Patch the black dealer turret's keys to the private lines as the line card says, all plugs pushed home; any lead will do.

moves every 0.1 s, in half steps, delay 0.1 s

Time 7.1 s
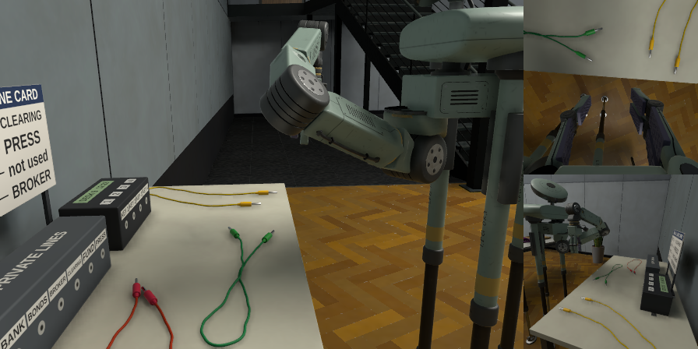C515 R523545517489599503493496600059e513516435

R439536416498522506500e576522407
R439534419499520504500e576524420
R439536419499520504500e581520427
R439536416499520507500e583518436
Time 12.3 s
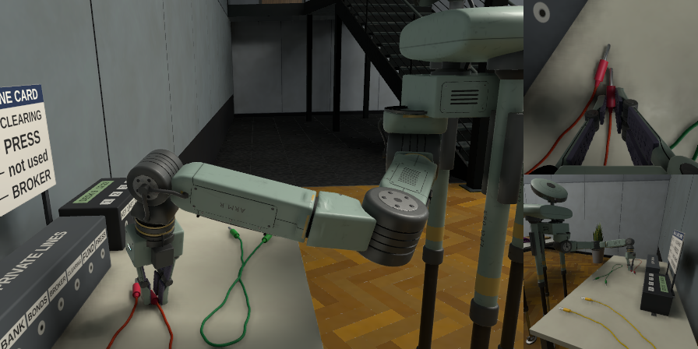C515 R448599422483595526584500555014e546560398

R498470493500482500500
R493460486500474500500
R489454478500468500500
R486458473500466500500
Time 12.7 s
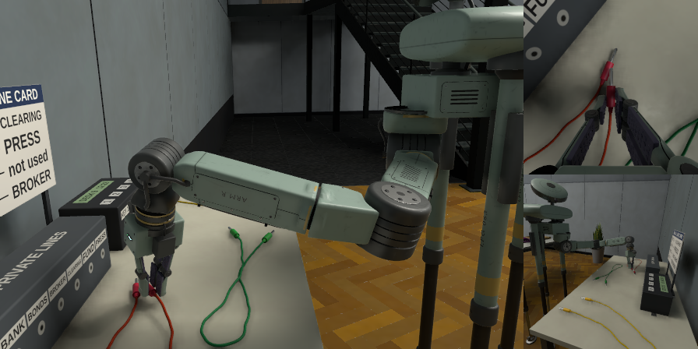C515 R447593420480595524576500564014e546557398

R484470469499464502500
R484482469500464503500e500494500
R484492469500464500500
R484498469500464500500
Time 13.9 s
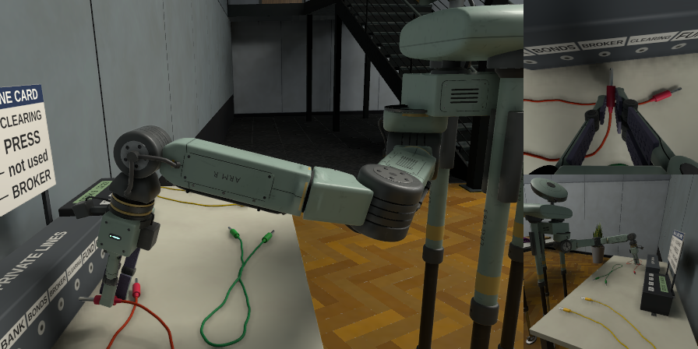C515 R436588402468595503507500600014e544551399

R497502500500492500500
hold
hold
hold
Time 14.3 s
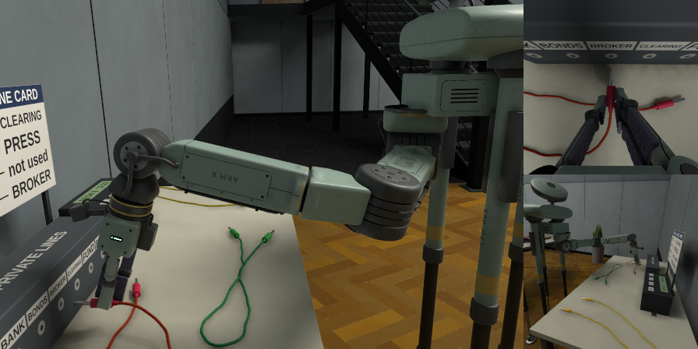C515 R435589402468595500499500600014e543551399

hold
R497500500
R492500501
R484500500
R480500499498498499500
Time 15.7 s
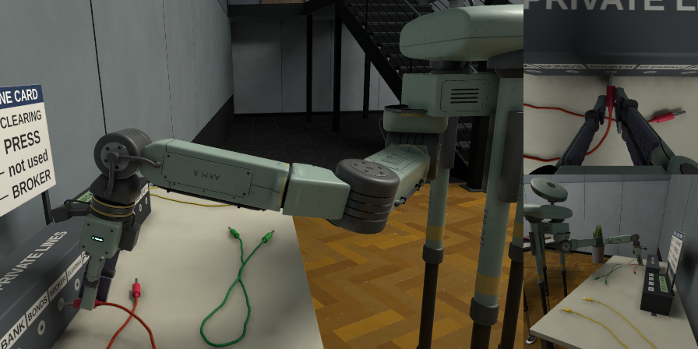C515 R428589402468595500499500600014e536549403

R492500501
R483500502
R477500502
R473500501500500503500
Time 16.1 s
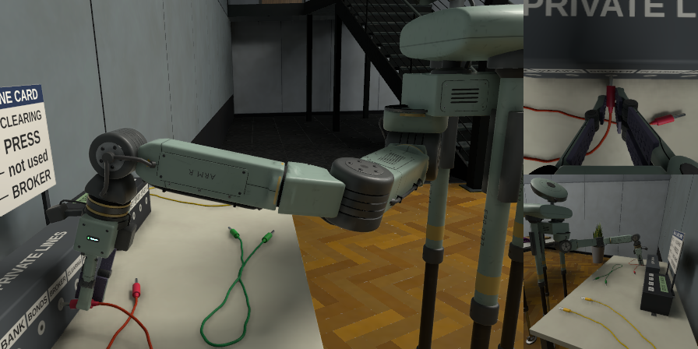C515 R426589402469595500499500600014e534549404

R472502503
R472502503
R475502503
hold
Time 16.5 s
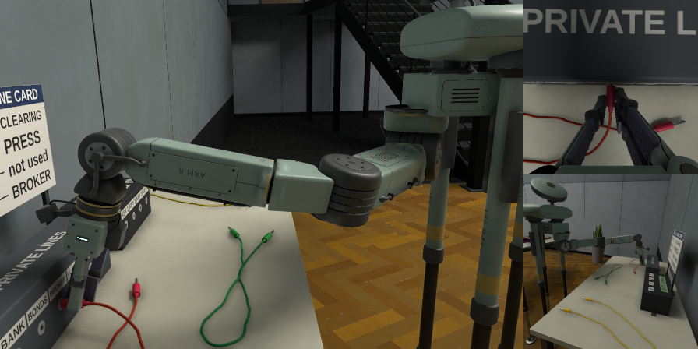C515 R423589402469595500498500600014e530548407

R486502501
hold
hold
R494502501
R502500501
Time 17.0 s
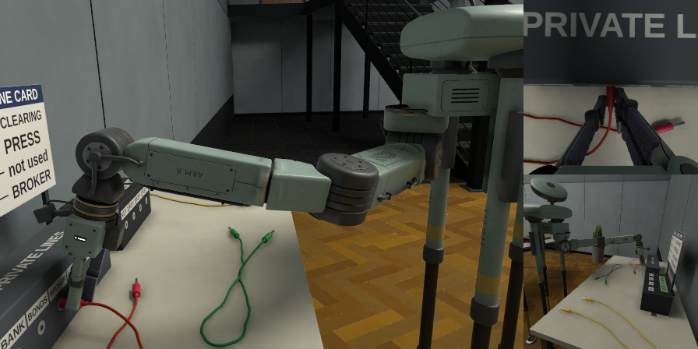C515 R422589402469595500498500600014e529548407

R503500500500500503500
R502500501
hold
hold
R502500501500500500518
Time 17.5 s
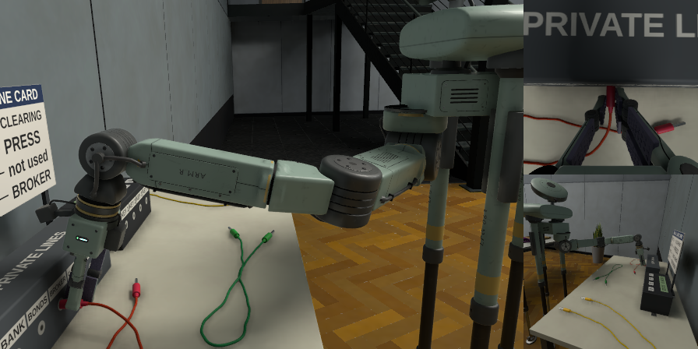C515 R423589402468595500498500600014e531548406

hold
hold
hold
hold
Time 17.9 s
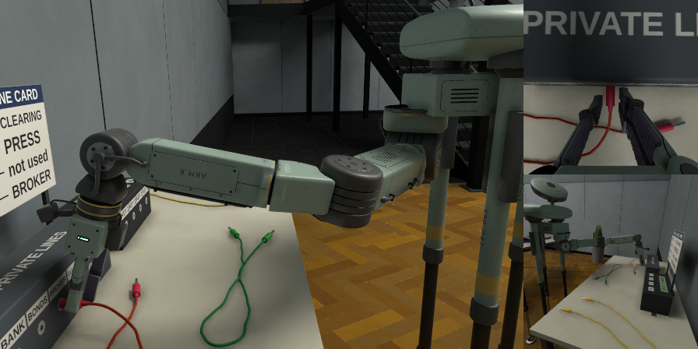C515 R423589402468595499498500600031e531548406

R500498500
R500490500
R501474498
R508458499500502500500
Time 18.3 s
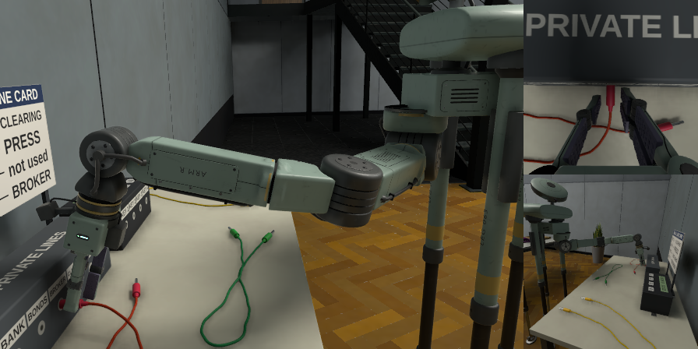C515 R423587402468595500498500600032e531548406

R519448502500504500500
R526454506500512500500
R530470511500522500500
R526488516501530498500
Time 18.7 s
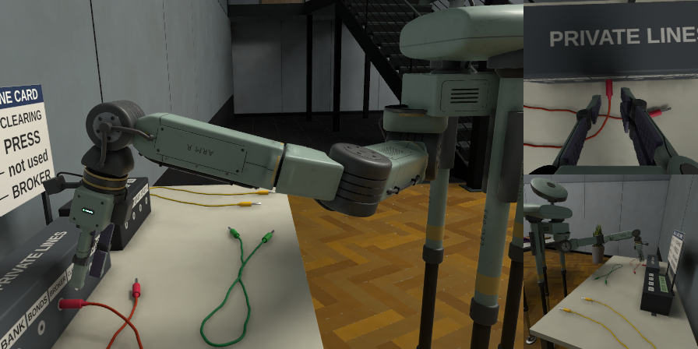C515 R427577403468595501505500600032e533544405

R517498517501534498500
R512500517501536498500
R510502519500538500500
R509500520500538500500
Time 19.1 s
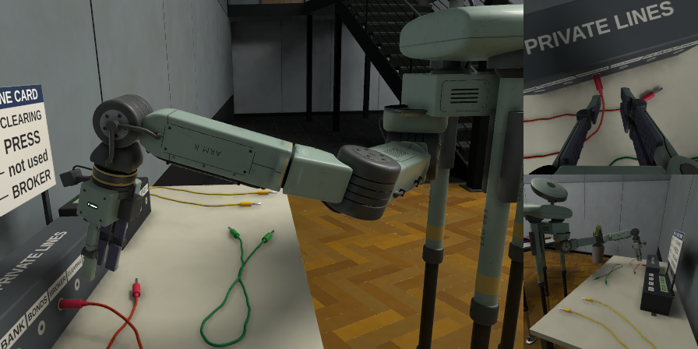C515 R431577407470595510531500595032e536544403

R510500519500536500500
R510500519501536498500
R510500519501536498500
R510500519498538499500
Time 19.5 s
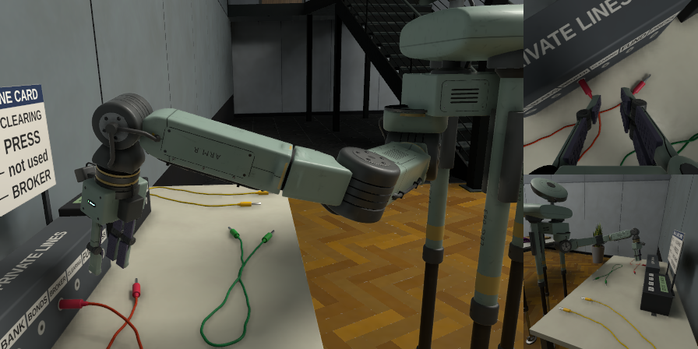C515 R433577411474595518556500583032e536545403

R512502517498538499500
R510502519500536500500e491508505
R510506519500536500500e491510505
R510516519500538500500e491514505
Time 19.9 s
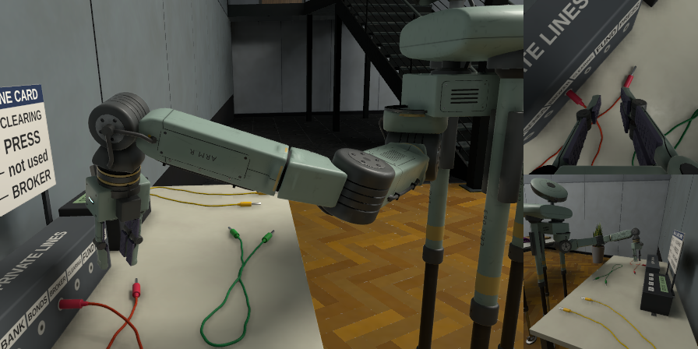C515 R436577415480595524577500564032e534546404

R510526519500536500500
R513538519501536498500
R512544517501536498500
R509538515500532500500
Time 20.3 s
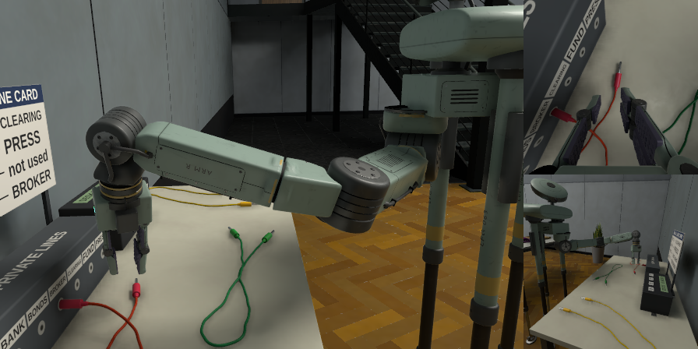C515 R438583419488595529592500540032e533550405

R507528511500522500500
R505516507500512500500
hold
R500500500500502500500
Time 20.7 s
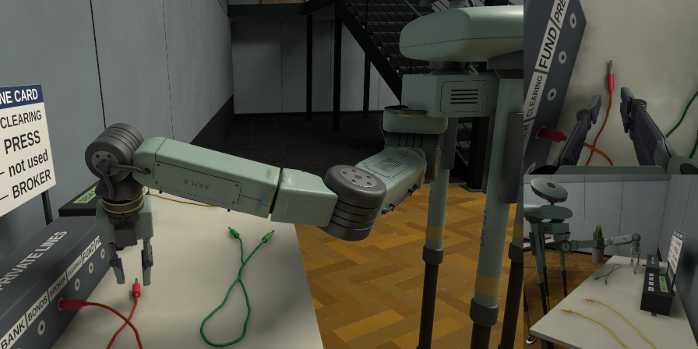C515 R439589421492595530596500527032e532553405

hold
hold
R499506504
R497514510
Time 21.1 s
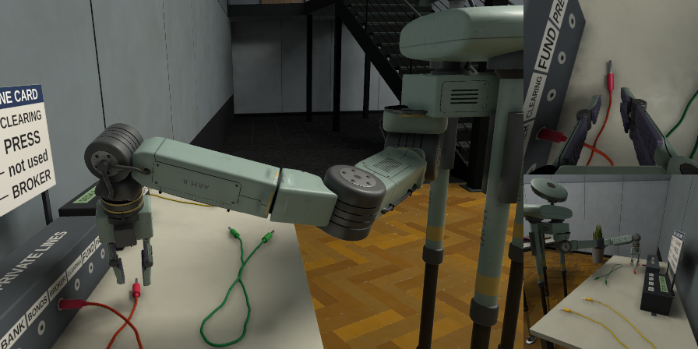C515 R439589421492595530597500526032e532553406

R493524518498500499500
R493532525
R493534525
R495532519
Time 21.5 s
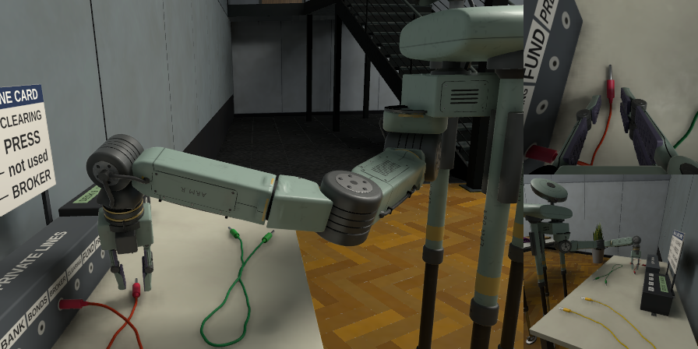C515 R438594426493595530597499526032e531555406

R497526510
R497518503
hold
hold
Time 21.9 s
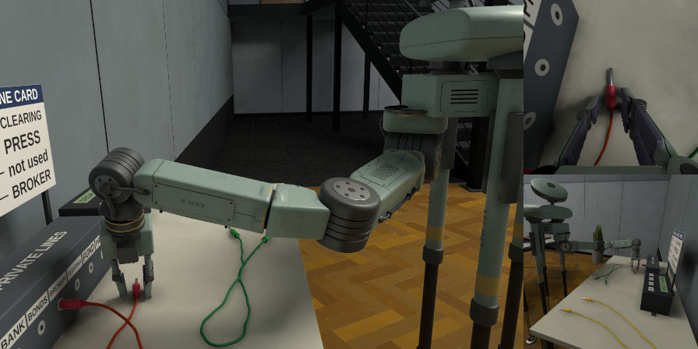C515 R437599428492595530597499526032e531558407

R500502500499500502468
hold
hold
R500502500
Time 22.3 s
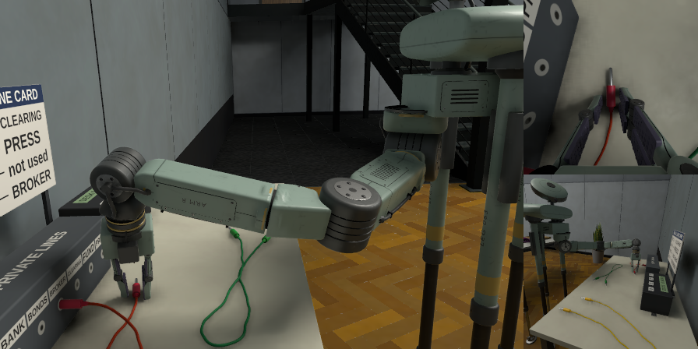C515 R438599428492595529597500526024e531558407

hold
hold
hold
hold
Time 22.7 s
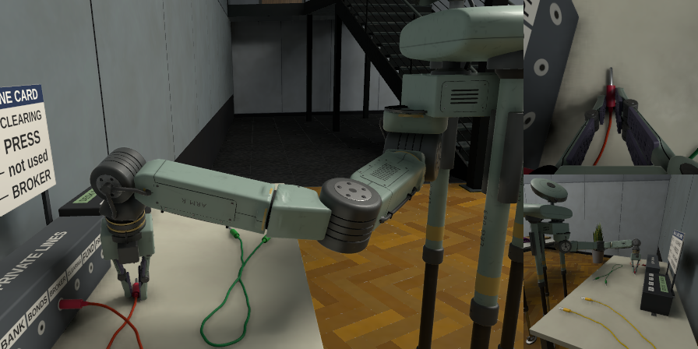C515 R438599428492595529597500526014e531559406

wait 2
R500492500500496500500
R499482504500492500500
R498468524500486500500
R499460548500478500500
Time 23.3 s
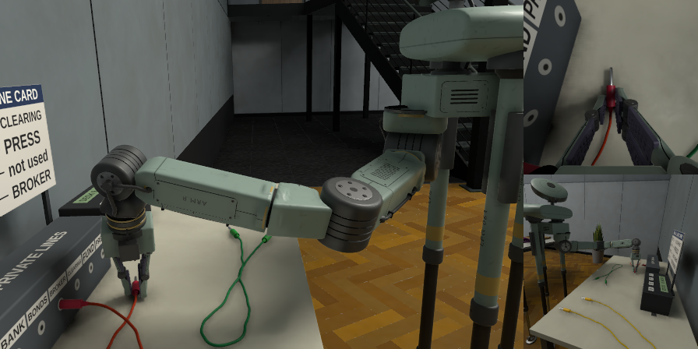C515 R437598428491595529596500529014e531558406

R499456574500474500500
R499460590500472500500
R497468601502470501500
R497482601503470500500
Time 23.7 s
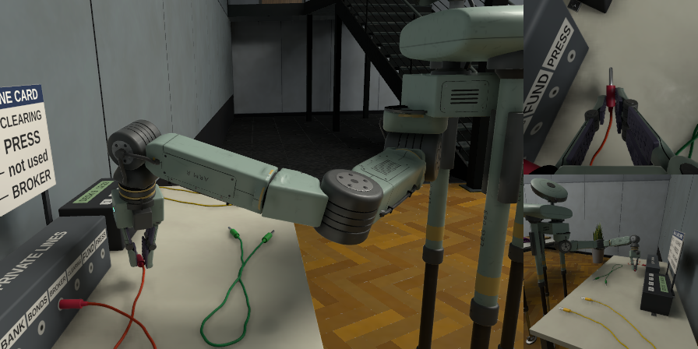C515 R437589443486595526589501546014e531554406

R497494604503470500500
R498498607500470500500e471498523
R498500607500470500500e466498529
R499500602502470501500e465496530
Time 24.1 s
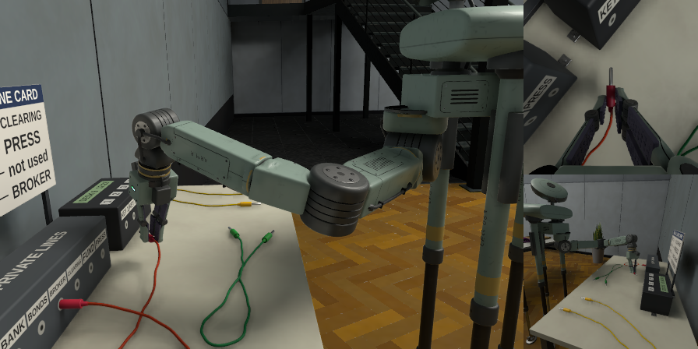C515 R437586466480595523576501565014e526553410

R498500607503470500500
R499500602501470498500
R497500604500470500500
R497500604500470500500
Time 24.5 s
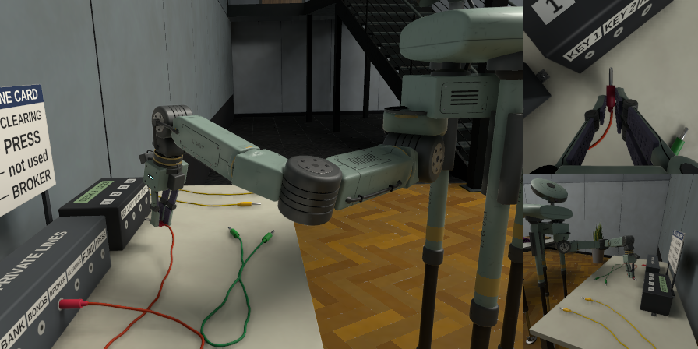C515 R437586488476595518559500581014e517550419

R497500604502468501500
R499500602502468501500
R499500605500470500500
R497500604500470500500
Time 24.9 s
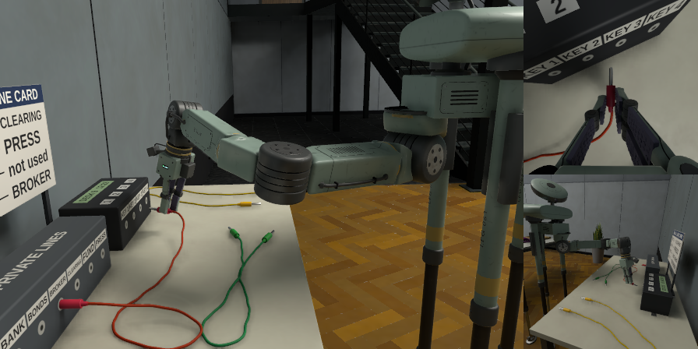C515 R436586511472595512539500592014e506546432

R496502600500470503500e460494586
R494506593500470503500
R491510570500470500500
R489510545500472500500
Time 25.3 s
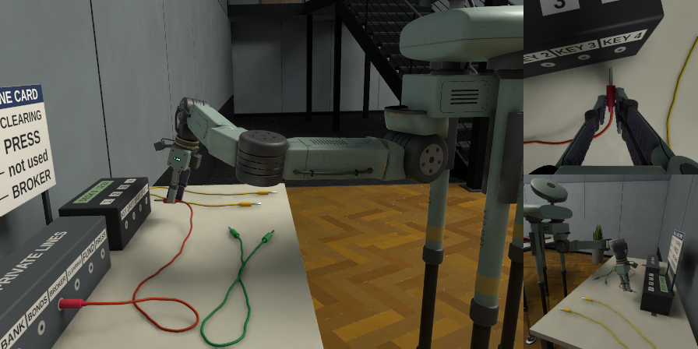C515 R435587533469595505517501599014e497544452

R492508519502478501500
R493504505502486501500
hold
R500500500500498500500
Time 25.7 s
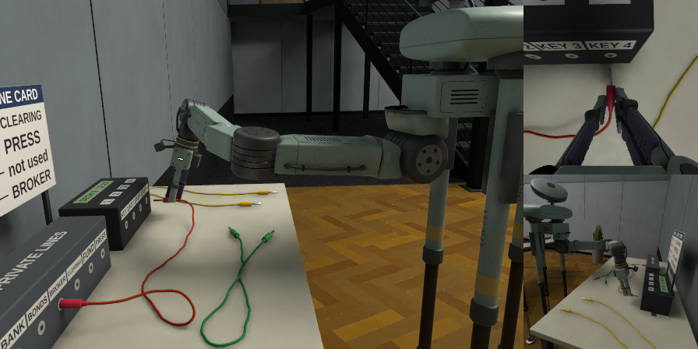C515 R434589539469595500500500600014e495543460

hold
hold
R496500499
R490500500500502500500
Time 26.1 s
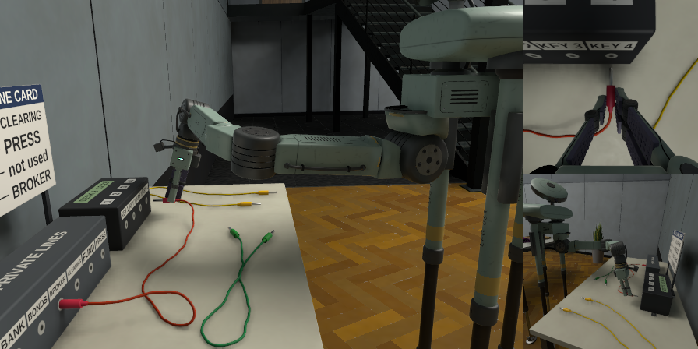C515 R434589539469595500499500600014e495543460

R482498500
R476498501
R473500501
R474500500
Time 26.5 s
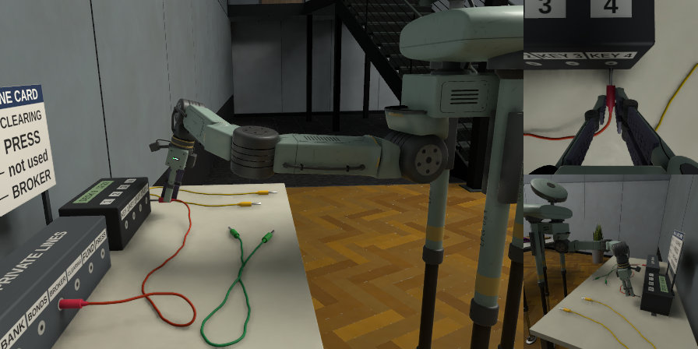C515 R430589539469595500500500600014e495543462

R473500498500500503500
R473500498
R473500498500500503500
R473502498
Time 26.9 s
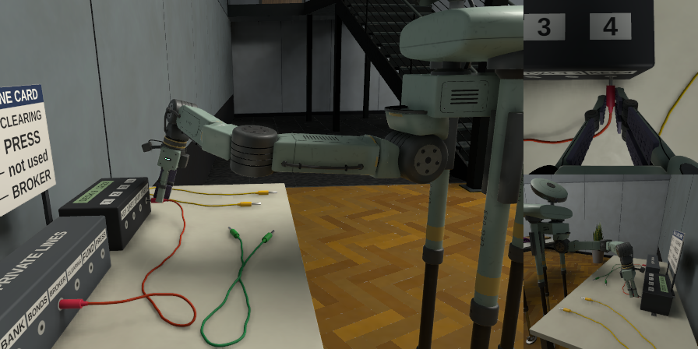C515 R424589539469595500500500600014e494543465

R474502500
R477502499
hold
hold
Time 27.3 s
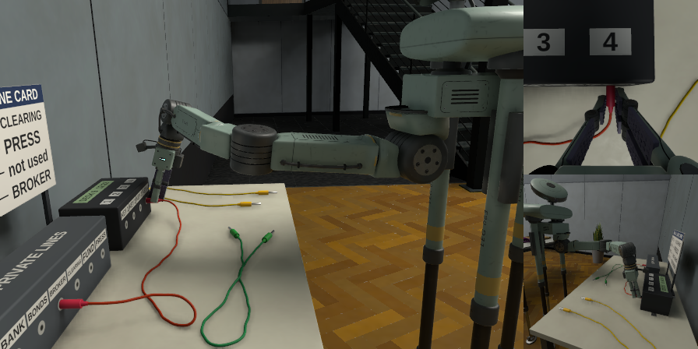C515 R421589539469595500500500600014e494543468

R494500501
R500500500500500503500
R503500500
hold
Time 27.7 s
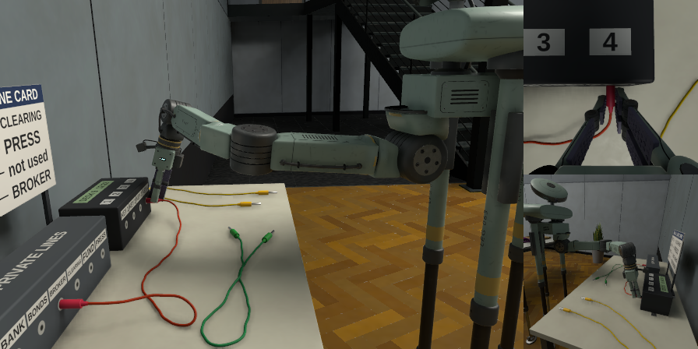C515 R421589539469595500500500600014e494543467

hold
R500500500500500500518
hold
hold
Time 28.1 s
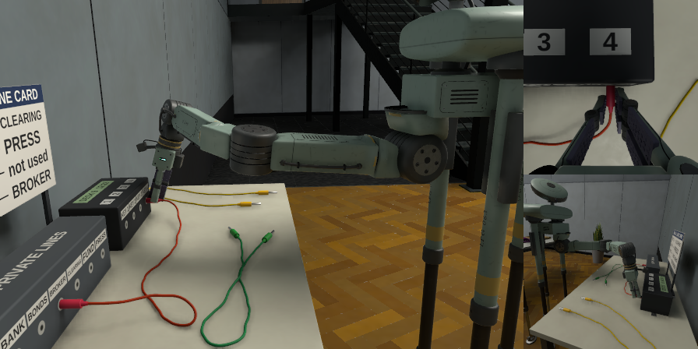C515 R421589539468595500500500600015e494543467

hold
hold
hold
R500496500
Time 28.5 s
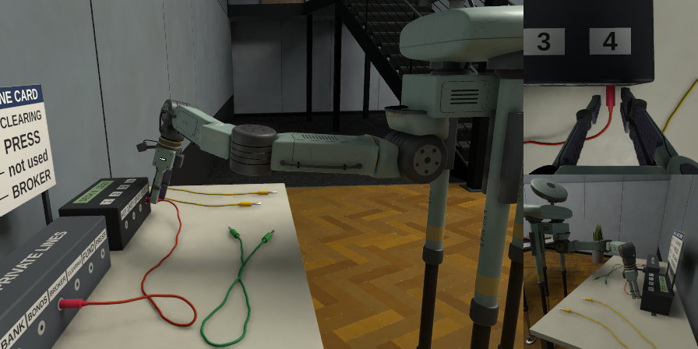C515 R421589539468595500500500600032e494543467

R503484500
R506468499
R515454497500502500500
R528448492500506500500
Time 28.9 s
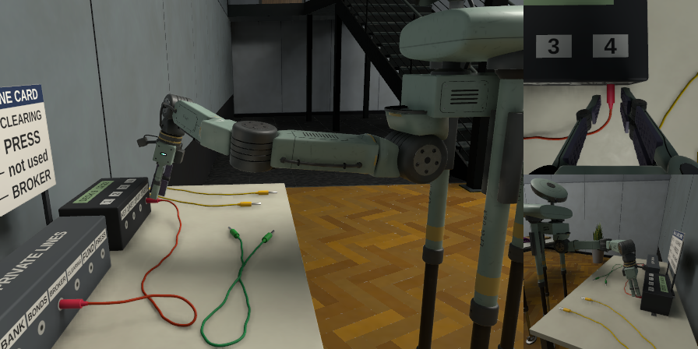C515 R422584539468595500500500600032e494541467

R549460475500514500500
R567480459500524500500
R576492446500530497500
R575498440500534497500
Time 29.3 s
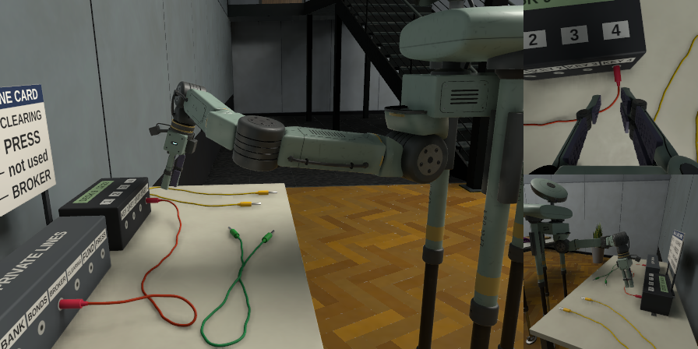C515 R434577533468595504514500599032e497538456

R575502437500536497500e538522407
R575502434500536497500e542528411
R572502437500536497500
R572502437500538497500
